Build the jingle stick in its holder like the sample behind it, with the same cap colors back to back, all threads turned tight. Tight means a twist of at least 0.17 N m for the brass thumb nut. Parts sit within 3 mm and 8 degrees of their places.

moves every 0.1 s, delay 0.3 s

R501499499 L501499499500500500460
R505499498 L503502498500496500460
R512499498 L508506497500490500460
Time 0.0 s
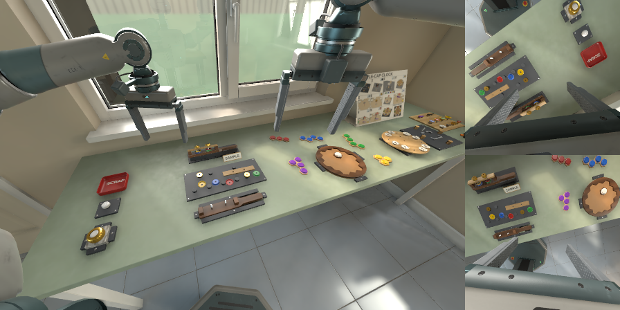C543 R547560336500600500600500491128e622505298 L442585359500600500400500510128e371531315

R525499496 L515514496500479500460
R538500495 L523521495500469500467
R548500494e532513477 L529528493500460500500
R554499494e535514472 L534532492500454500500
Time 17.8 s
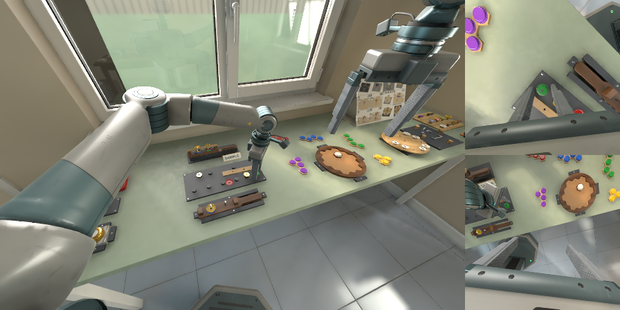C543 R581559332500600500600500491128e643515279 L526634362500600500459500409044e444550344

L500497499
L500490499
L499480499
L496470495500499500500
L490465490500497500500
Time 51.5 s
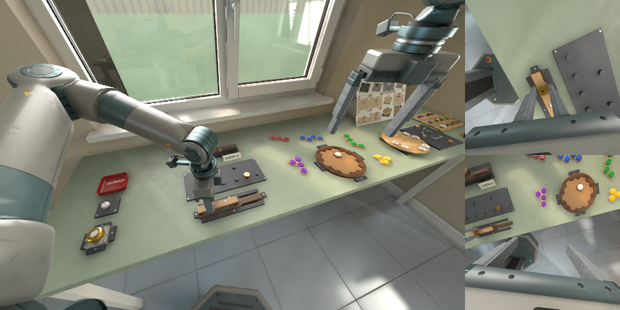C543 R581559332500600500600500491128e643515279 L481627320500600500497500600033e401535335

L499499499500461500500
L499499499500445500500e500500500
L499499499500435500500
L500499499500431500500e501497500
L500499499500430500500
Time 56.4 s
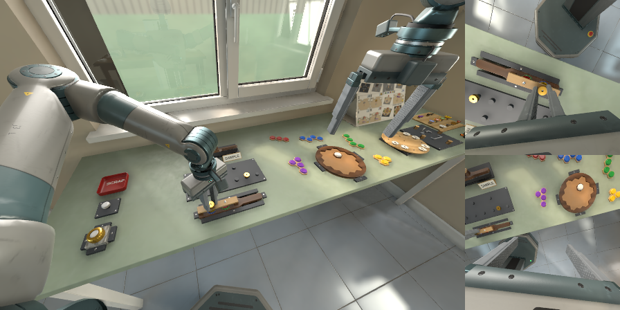C543 R581560332500600500600500491128e643515279 L481627320501600500424500435023e401535335

L499500499500571500500e501500500
L499500499500571500500
L499500499500571500500
L499500499500571500500e501500500
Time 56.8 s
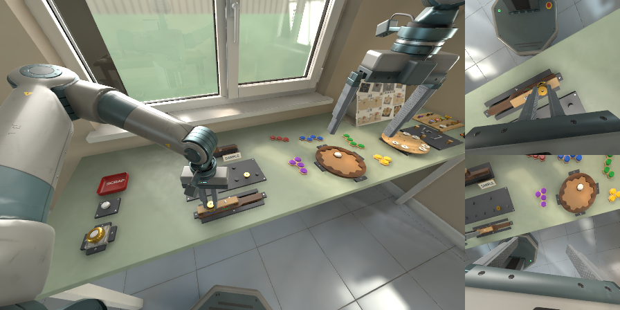C543 R581560332500600500600500491128e643515279 L481627320500600500401500514023e401535335

L499500499500571500500
L499500499501568500500
L499500499501549500500
L499500499500526500500
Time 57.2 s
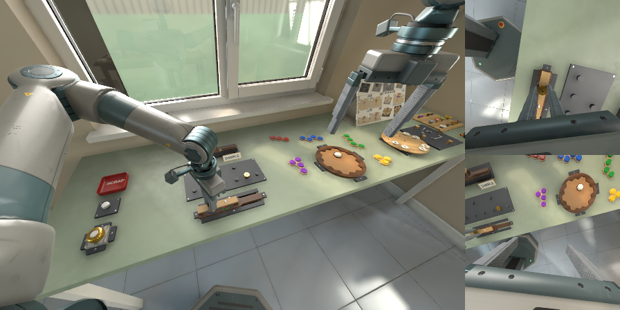C543 R581559332500600500600500491128e643515279 L481627320500600500446501584023e401535335

L499500499500509500500
hold
hold
L499500499500500500510
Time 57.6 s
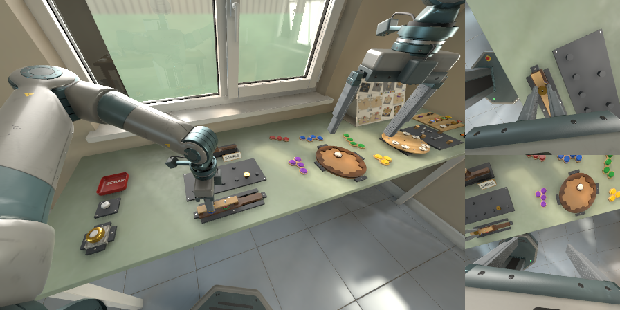C543 R581559332500600500600500491128e643515279 L481627320500600500496500600023e401536335

hold
L499499499500498500500
L500499499500483500500e501496500
L500499499500465500500
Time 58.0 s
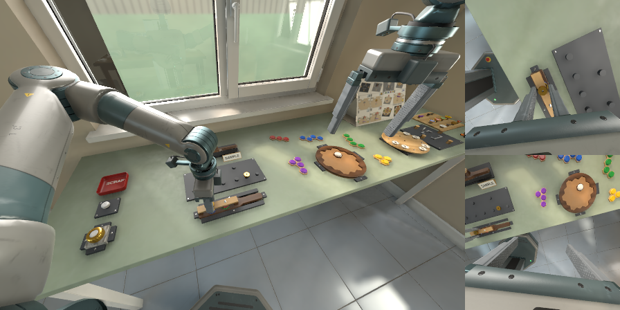C543 R581559332500600500600500491128e643515279 L481627320500600500497500600033e401536335

L500499499500448500500
L499499499500437500500e500500500
L499499500500432500500
L499499500500430500500
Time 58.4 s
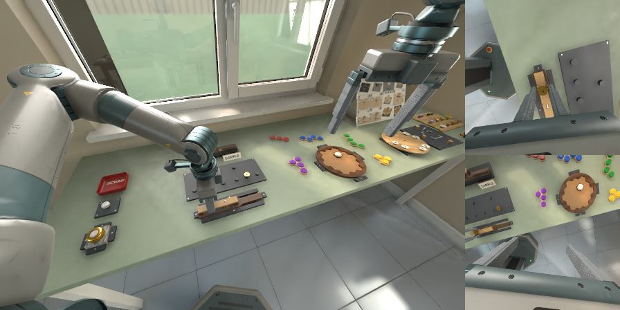C543 R581559332500600500600500491128e643515279 L481627320500600500472500596033e401535335

L500499499500429500500e500500500
L500499499500429500500
L500499499500429500500e501498500
L499499499500430500500
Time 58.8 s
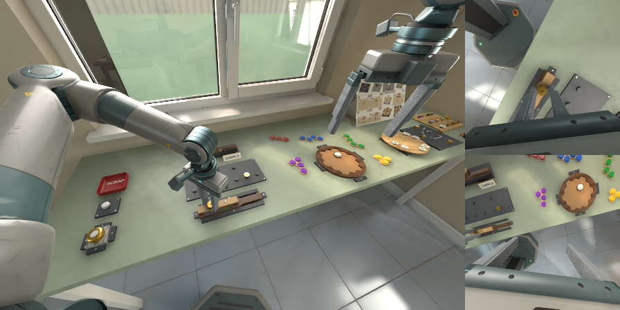C543 R581560332500600500600500491128e643515279 L481627320500600500411500546033e401535335

L499500499501430500500e500498500
L499500499501430500500
L500499499500429500500
L500499499500429499500e499501500
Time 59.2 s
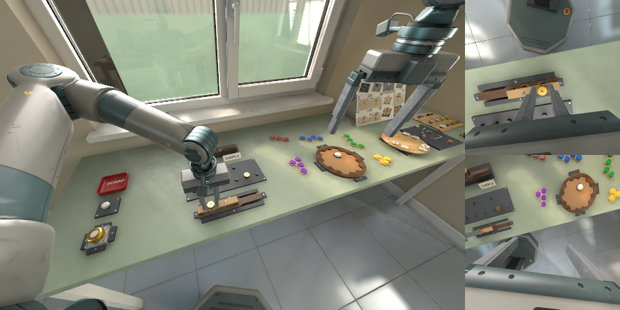C543 R581560332500600500600500491128e643515279 L481627320500600500407500463033e401535335

L499499499500429499500
L499499499500429500500e500499500
L499500499500429500500
L500499499500430500500e501498500
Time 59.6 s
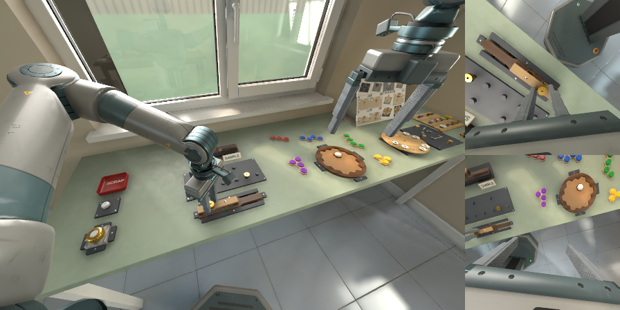C543 R581560332500600500600500491128e643515279 L481627320500600500466500406033e401535335

L500499499500430500500
L500499499500430500500e501498500
L499500499500429500500
L499499500501429500500e501499500
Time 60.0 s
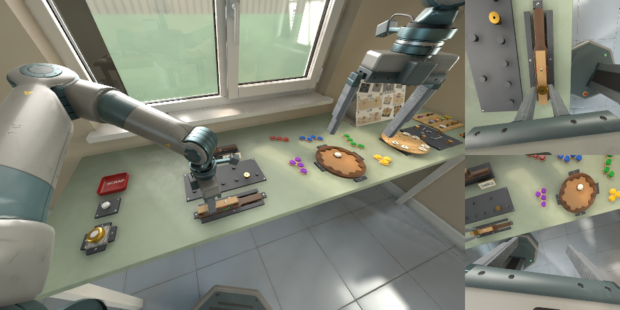C543 R581560332500600500600500491128e643515279 L481627320500600500549500413033e401535335

L499499499501429500500
L500499499500430500500e501498500
L500500499500431500500
L499499499500448500500
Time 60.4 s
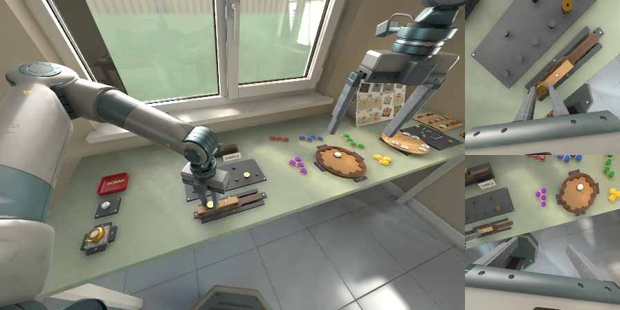C543 R581560332500600500600500491128e643515279 L481627320500600500595500469033e401534335

L499499499500471500500
hold
hold
hold
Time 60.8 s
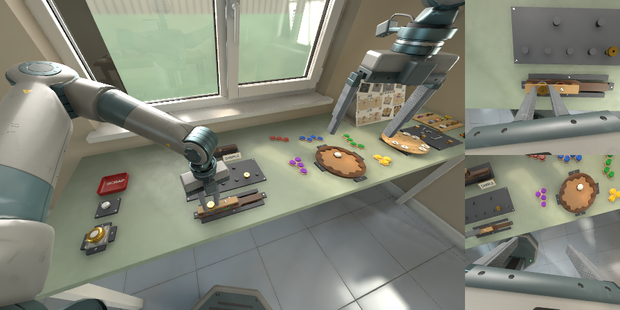C543 R581560332500600500600500491128e643515279 L481627320500600500587500550033e402534335

hold
L499500499500519500481e501500500
L499500499500538500500
L499500499500556500500e500500500
L499500499500565500500
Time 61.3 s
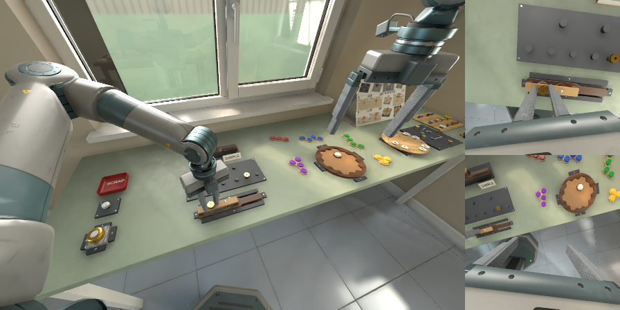C543 R581560332500600500600500491128e643515279 L481627320500600500584500554033e401534335

L499500499500569500500
L499500499500570500500e499501500
L499500499500570500500
L499500499500571500500
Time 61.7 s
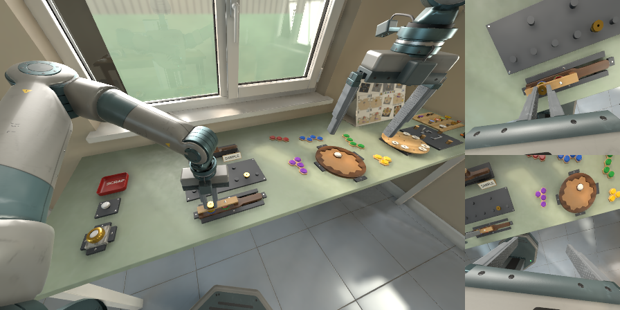C543 R581560332500600500600500491128e643515279 L481627320500600500600500501022e402534335

L499500499500571500500e499503501
L499500499500571500500
L499500499500570500500e500500500
L499500499500570500500
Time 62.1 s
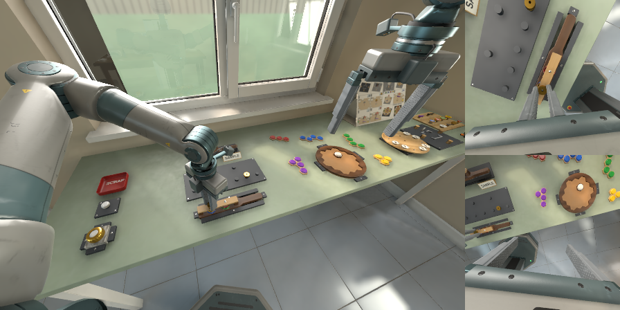C543 R581559332500600500600500491128e643515279 L481627320500600500567500426022e402534335

L499500499500571500500e499501500
L499500499500571500500
L499500499500571500500e500501500
L499500499500571500500
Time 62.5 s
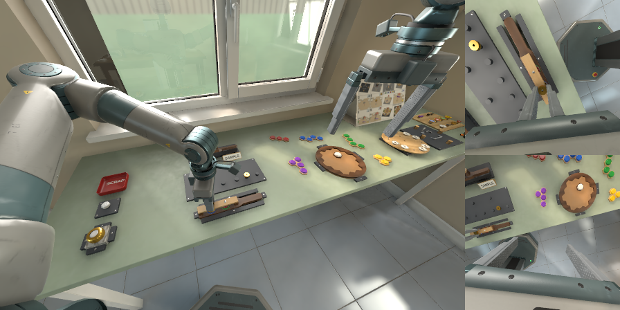C543 R581560332500600500600500491128e643515279 L481627320500600500488500401022e401534335

L499500498500571500500
L499500498500571500500e500502500
L499500498500570500500
L499500498500570500500e501500500
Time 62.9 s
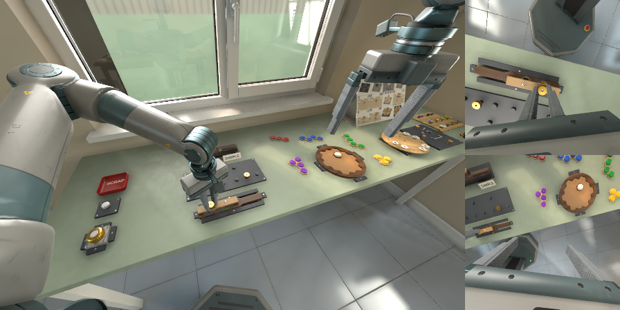C543 R581560332500600500600500491128e643515279 L481627320500600500417500444022e401535335

L499500498500571501500
L499500498500571501500
L499500499500571501500e500503501
L498500499499571501500
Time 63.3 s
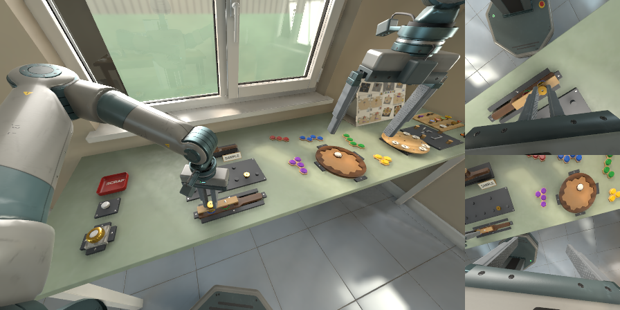C543 R581559332500600500600500491128e643515279 L481627320500600500403500525022e401535335

L498500499499568501500e501499500
L498500499500549500500
L498500499500526500500
hold
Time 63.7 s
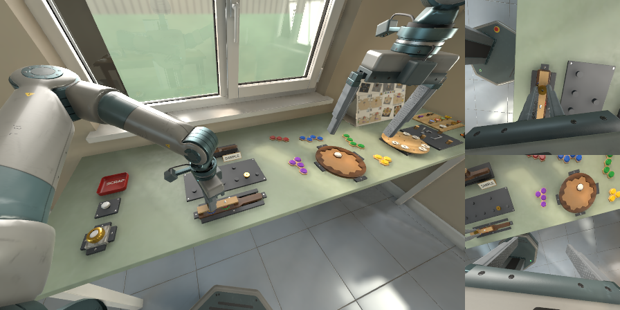C543 R581560332500600500600500491128e643515279 L481627320500600500455500589022e401536335

hold
hold
hold
L498500499500500500511
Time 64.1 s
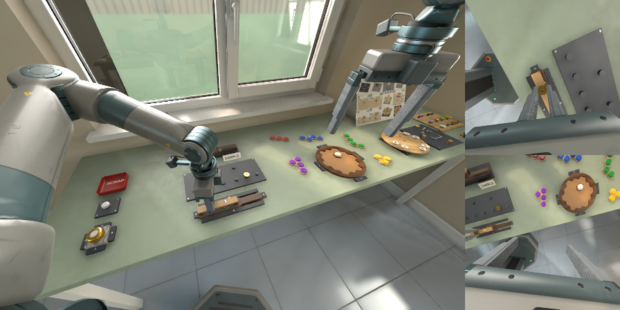C543 R581559332500600500600500491128e643515279 L481627320500600500497500600022e401535335

hold
hold
hold
L500499499501492500500
L500499499501475500500
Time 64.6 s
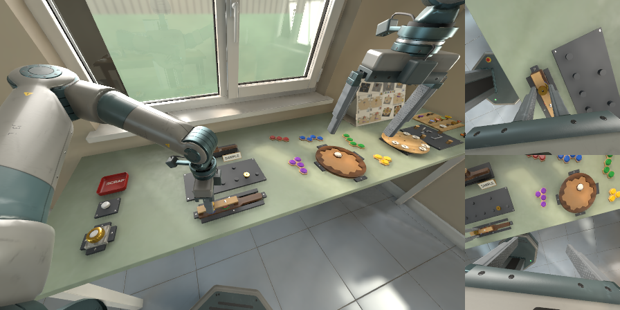C543 R581559332500600500600500491128e643515279 L481627320500600500497500600033e401535335

L500499499500457500500e502499500
L500499499500442500500
L500499500500434500500
L500499499500430500500e500501501
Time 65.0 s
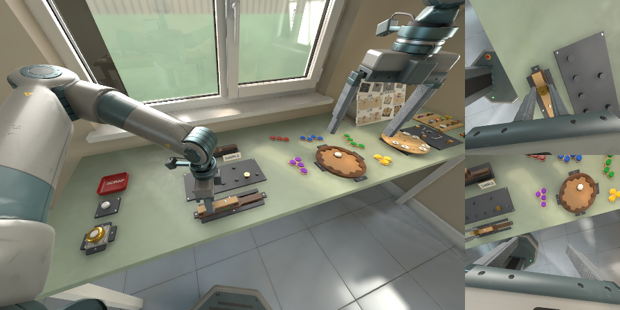C543 R581559332500600500600500491128e643515279 L481627320500600500487500599033e401535335

L499500499500429500500
L499500499500429500500e500499500
L499500499500429500500
L499499499500429500500e500497499
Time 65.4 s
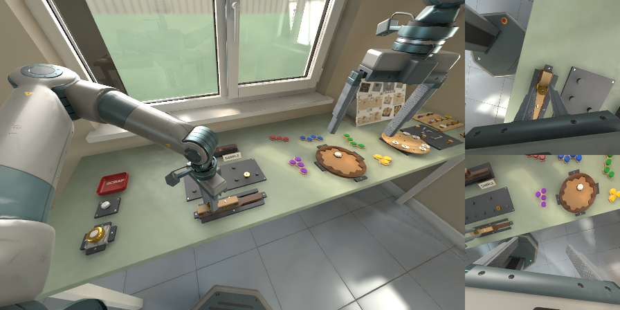C543 R581559332500600500600500491128e643515279 L481627320500600500423500564033e401535335

L500499499500429500500
L500499499501429500500
L500499499501429499500e499501500
L499499500501429499500
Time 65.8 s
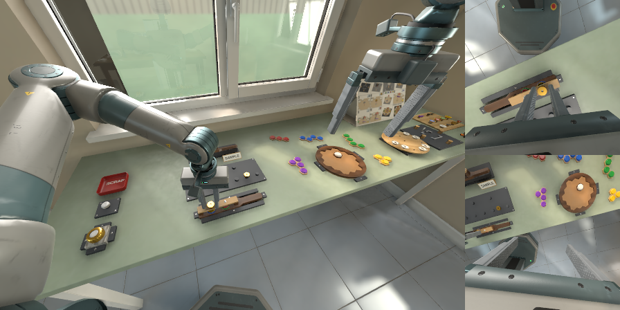C543 R581559332500600500600500491128e643515279 L481627320500600500401500484033e402535335

L499499500500429499500e499500499
L499500499500429500500
L499500499500429500500e501499500
L500500499500429500500
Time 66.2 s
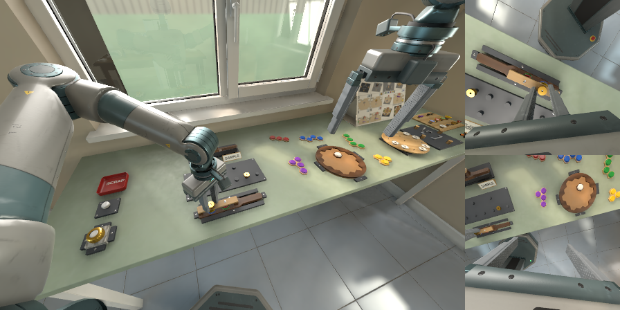C543 R581560332500600500600500491128e643515279 L481627320500600500447500415033e401535335

L500499499500429500500e500499500
L500499499500429500500
L499499499501429500500e500499500
L499499499501429500500
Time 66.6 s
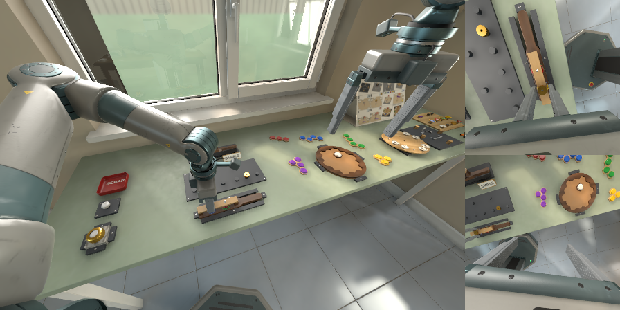C543 R581560332500600500600500491128e643515279 L481627320500600500529500404033e402534335

L499499499501429500500e500499500
L499500499500428500500
L500500499500428500500e500498500
L500500499500429500500
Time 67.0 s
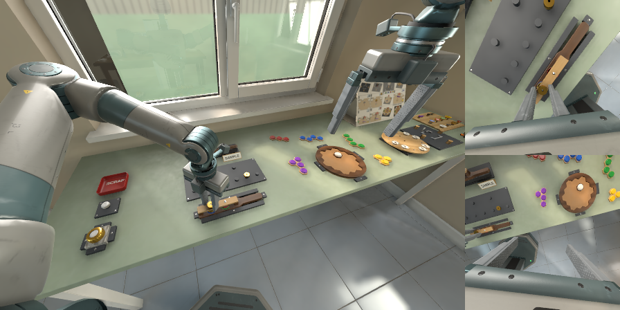C543 R581559332500600500600500491128e643515279 L481627320500600500591500459033e402534335

L500499499501440500500
L499499499501462500500
hold
hold
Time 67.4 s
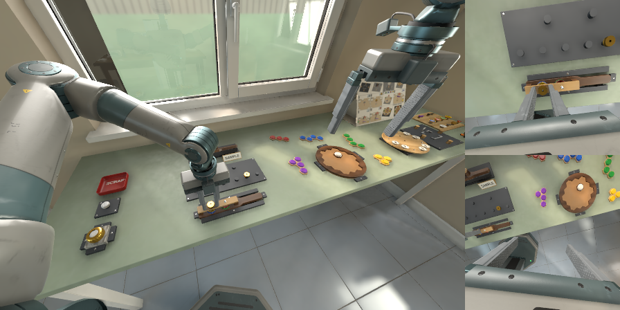C543 R581559332500600500600500491128e643515279 L481627320500600500590500543033e402534335

hold
hold
L500499499500518500481e500500501
L500499499500537500500
